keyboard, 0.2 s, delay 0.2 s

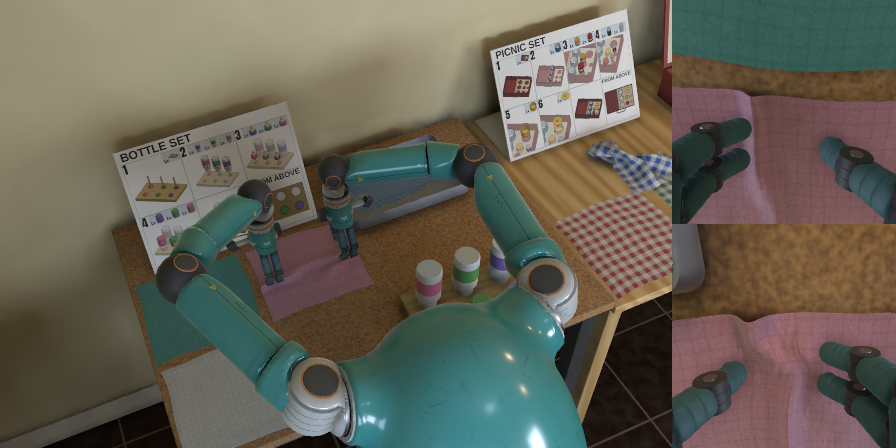R -64 1370 1215, 2 100 -2, 38 -2 -92, 47, tips 0 -34 146, 12 32 147, -12 30 146. L -233 1371 1148, 1 100 -2, -37 2 93, 46, tips 0 32 146, 12 -30 147, -12 -31 147. Base. Camera 1405, -4 73 68, 100 6 0

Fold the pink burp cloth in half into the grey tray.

R> r2 w1 z7 L> a1 r2 z8
